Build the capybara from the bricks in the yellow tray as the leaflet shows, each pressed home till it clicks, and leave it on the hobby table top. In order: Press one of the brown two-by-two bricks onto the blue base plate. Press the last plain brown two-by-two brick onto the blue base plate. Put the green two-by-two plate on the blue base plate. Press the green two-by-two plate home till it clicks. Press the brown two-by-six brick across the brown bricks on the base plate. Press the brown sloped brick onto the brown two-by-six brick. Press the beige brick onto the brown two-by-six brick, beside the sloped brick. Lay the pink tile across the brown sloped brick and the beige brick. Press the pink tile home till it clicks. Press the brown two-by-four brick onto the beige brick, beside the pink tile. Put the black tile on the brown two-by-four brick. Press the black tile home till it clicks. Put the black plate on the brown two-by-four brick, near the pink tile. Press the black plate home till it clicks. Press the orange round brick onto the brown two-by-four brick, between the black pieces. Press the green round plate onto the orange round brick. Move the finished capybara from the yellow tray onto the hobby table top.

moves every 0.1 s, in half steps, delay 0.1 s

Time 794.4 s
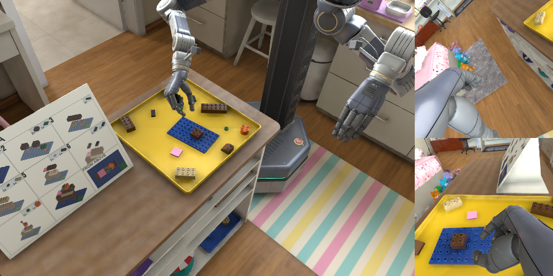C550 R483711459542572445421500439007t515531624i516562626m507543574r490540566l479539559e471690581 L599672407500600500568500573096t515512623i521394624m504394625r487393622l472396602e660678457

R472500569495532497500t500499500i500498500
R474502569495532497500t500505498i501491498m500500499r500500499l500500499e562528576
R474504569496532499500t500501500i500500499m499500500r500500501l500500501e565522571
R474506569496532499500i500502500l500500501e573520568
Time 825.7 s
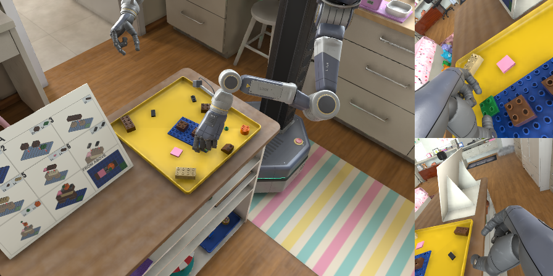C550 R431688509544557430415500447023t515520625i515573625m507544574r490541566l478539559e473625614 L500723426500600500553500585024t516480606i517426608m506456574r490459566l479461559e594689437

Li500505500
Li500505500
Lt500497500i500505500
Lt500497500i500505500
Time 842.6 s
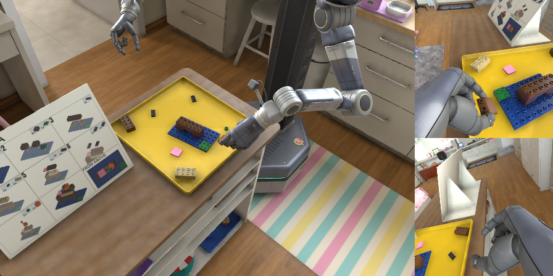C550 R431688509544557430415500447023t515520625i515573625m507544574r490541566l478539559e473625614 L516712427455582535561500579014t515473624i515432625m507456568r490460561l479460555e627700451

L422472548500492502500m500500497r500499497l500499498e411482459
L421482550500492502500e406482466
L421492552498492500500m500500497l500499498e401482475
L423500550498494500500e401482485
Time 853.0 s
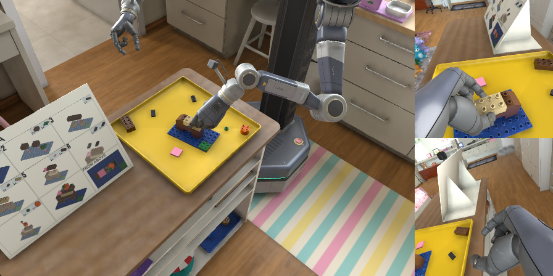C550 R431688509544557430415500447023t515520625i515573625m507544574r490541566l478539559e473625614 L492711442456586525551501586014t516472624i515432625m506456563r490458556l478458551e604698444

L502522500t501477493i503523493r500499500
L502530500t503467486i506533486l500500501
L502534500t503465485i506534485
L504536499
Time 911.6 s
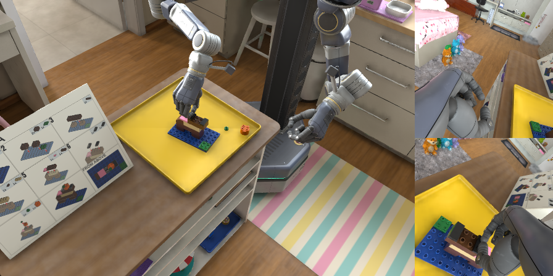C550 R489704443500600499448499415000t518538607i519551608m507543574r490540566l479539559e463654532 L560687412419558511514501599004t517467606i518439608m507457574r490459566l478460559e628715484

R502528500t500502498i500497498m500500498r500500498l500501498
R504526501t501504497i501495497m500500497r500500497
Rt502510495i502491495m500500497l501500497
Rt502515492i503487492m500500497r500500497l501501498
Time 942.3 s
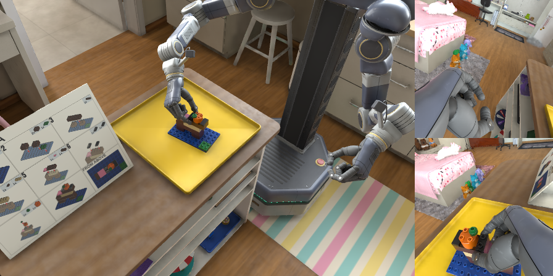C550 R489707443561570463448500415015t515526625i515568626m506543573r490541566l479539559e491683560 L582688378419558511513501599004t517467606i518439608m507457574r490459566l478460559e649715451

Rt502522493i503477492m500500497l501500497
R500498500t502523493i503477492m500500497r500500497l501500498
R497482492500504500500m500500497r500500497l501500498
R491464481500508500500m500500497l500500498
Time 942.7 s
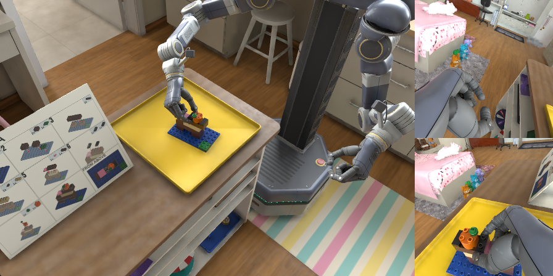C550 R489707443561570463447500415014t515526624i515567625m507543570r490540562l479539556e491683560 L582688378419558511513501599004t517467606i518439608m507457574r490459566l478460559e649715451

R478462461500516500500m500500497r500500497l500500498
R469470440500526500500e465462459
R463478431500530502500m500500497r500501497l500501498e464460451
R463482431498530502500e469466444
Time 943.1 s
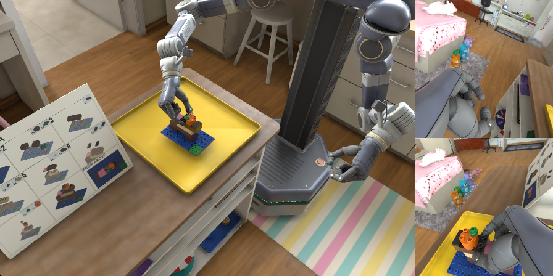C550 R482699430553571453433500425014t515526624i515567625m507543566r491540559l479540553e484675551 L582688378419558511513501599004t517467606i518439608m507457574r490459566l478460559e649715451

R463482429498530500500e475472439
R463484429500532500500m500501498r499501498l500501499e480476432
R463486429500532500500e485480427
R461490429500532500500e493486424
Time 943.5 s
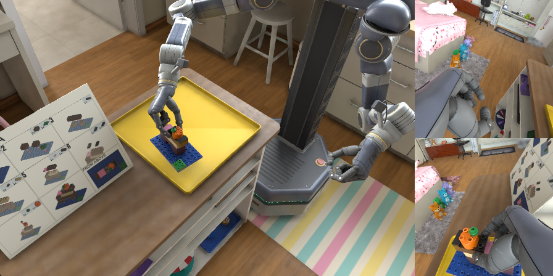C550 R474695414541571442418501443014t515526624i515567625m507544563r490542557l478541552e479671537 L582688378419558511513501599004t517467606i518439608m507457574r490459566l478460559e649715451

R461492429500532502500e498488419
R463494429500532502500e504488417
R463496429498532500500e509488412
R461500427498532500500e515484411
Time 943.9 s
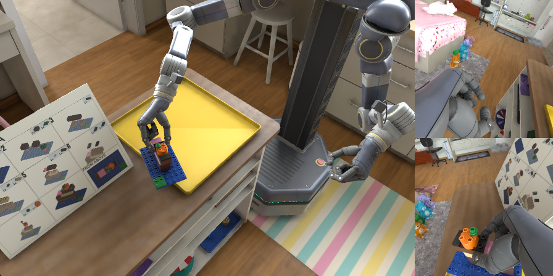C550 R465693397526570434407500463014t515526624i515567625m507544563r490542556l478541551e480668519 L582688378419558511513501599004t517467606i518439608m507457574r490459566l478460559e649715451

R461506429500532502500e522482406
R463512429500532502500e530478402
R463522431500530500500
R466534436500528500500
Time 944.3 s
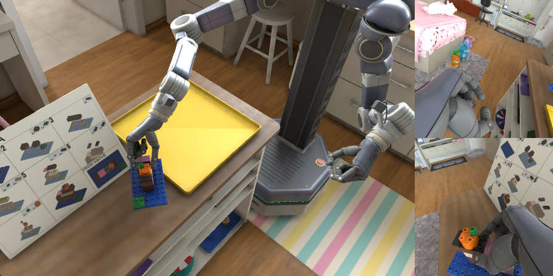C550 R457695382512571430402500483014t515526624i515567625m507544563r490542556l478541551e484666504 L582688378419558511513501599004t517467606i518439608m507457574r490459566l478460559e649715451

R475544455500522502500
R486548476500514502500
R493534493
R496514503
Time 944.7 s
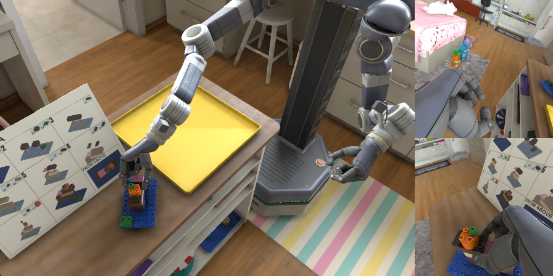C550 R452704373503571429400500496014t515526624i515567625m507544563r490542556l478541551e495665487 L582688378419558511513501599004t517467606i518439608m507457574r490459566l478460559e649715451

hold
hold
hold
hold
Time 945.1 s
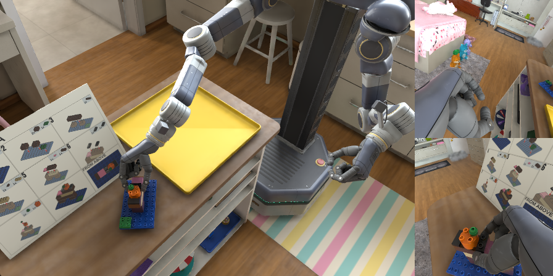C550 R452705373503571429400500496014t515526624i515567625m507544563r490542556l478541551e495666487 L582688378419558511513501599004t517467606i518439608m507457574r490459566l478460559e649715451

hold
R500508502
R500514502
R502516502
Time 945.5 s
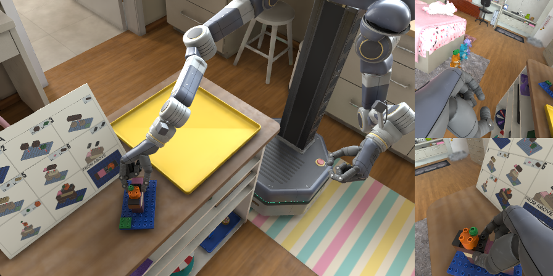C550 R452706373503571429400500496014t515526624i515567625m507544563r490542556l478541551e496666487 L582688378419558511513501599004t517467606i518439608m507457574r490459566l478460559e649715451

R503512504
R501510504
R499506504
hold
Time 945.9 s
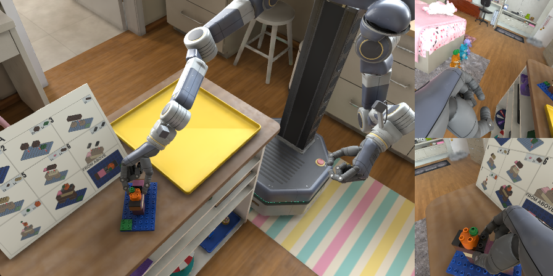C550 R452708373503571429400500496014t515526624i515567625m507544563r490542556l478541551e496667486 L582688378419558511513501599004t517467606i518439608m507457574r490459566l478460559e649715451

R500504502
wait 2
R500502502
Rt501518495i503483495r500501499
Rt500506499i501494499r500501500
Rt500499500i500501500r500499500
Rt500498500i500502500r500499500
Rt500497500i500503500
Rt500496500i500504500
Rt500494500i500506500m500499505r500499504l500499502
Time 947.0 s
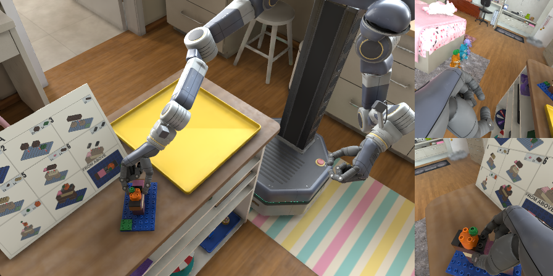C550 R452708373503571429400500496019t515523625i515570625m507544563r490541556l478541551e497667486 L582688378419558511513501599004t517467606i518439608m507457574r490459566l478460559e649715451

Rt500496500m500499507r500499503l500498506
Rm500499507r500499507
Rm500500506l500499503
R500494502r500500504l501500502
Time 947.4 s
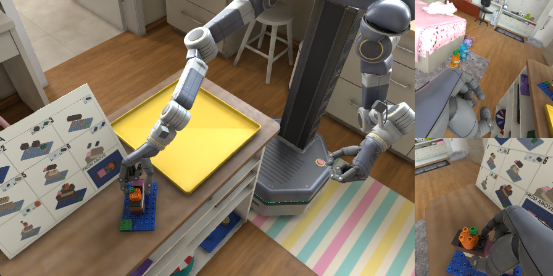C550 R452708373503571429400500496026t515518625i515575625m507543570r490540562l478539557e497667486 L582688378419558511513501599004t517467606i518439608m507457574r490459566l478460559e649715451

R501468504r500500502l501500502
R506442511t500496500i500504500m500500501r500500502e476474516 Lt500504500i500496499
R521438533t500488500i500512500 Lt499512500i499488499
R535444557t500480500i500520500l500500501 Lt498517505i497480505
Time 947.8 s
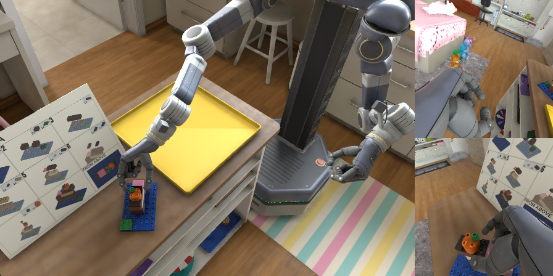C550 R453700375502571429400500496029t515516625i515578625m507543574r490540565l479539559e491664491 L582688378419558511513501599008t517469606i518437608m507457574r490459566l478460559e649715451

R543454570t500480500i500519500 Lt497517512i497477516
R545460572i500512500e465500564 Lt498522517i498474517
R545464570e472498557 Lt502522513i500485510
R544470566e478498552 Li501493502
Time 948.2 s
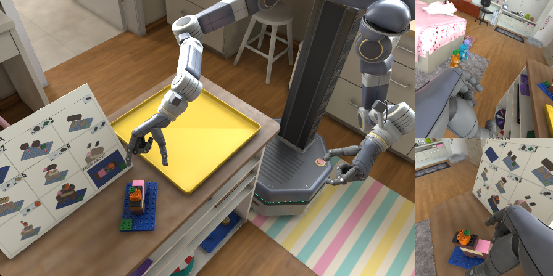C550 R461690387502571429400500497060t515495625i515599626m507543574r490540566l479539560e485665503 L582688378419558511513501599042t515490619i514409624m507457574r490459566l478460559e649715451

R537482557 Lt500506501i501498500
R529492544 Lt498502500
R516500524
hold
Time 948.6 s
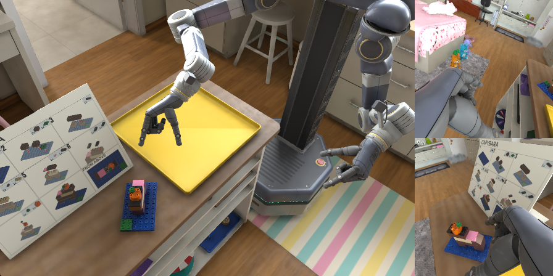C550 R469685400502571429400500496062t515494625i515599626m507543574r490540566l479539560e481667513 L582688378419558511513501599062t515505625i515400626m507457574r490459566l478460559e649715451

hold
hold
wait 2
L501500504
hold
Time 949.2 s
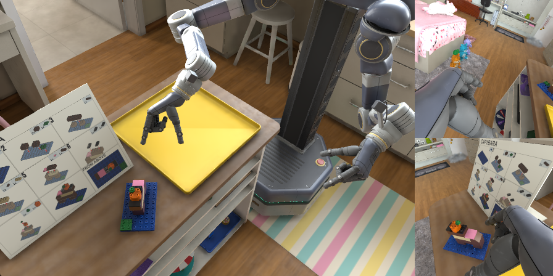C550 R469686400503571429400500496062t515494625i515599626m507543574r490540566l479539560e481667513 L582688378419558511513501599062t515506625i515400626m507457574r490459566l478460559e649715451

hold
hold
hold
hold
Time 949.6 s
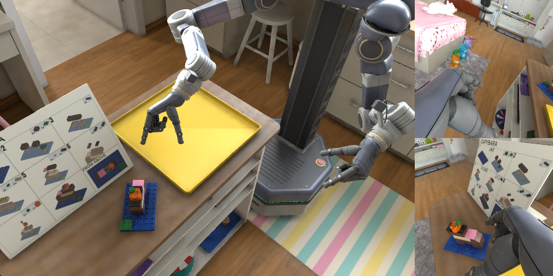C550 R469686400503571429400500496062t515494625i515599626m507543574r490540566l479539560e481667513 L582687378419558511513501599062t515506625i515400626m507457574r490459566l478460559e649715451

hold
hold
hold
hold
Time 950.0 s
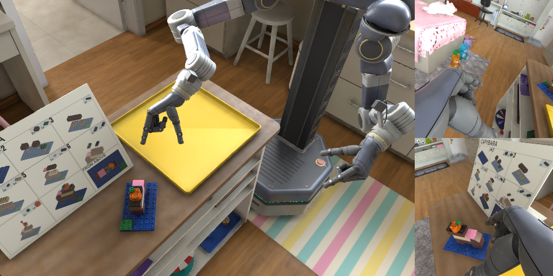C550 R469686400503571429400500496062t515494625i515599626m507543574r490540566l479539560e481667513 L582687378419558511513501599062t515506625i515400626m507457574r490459566l478460559e649715451

done
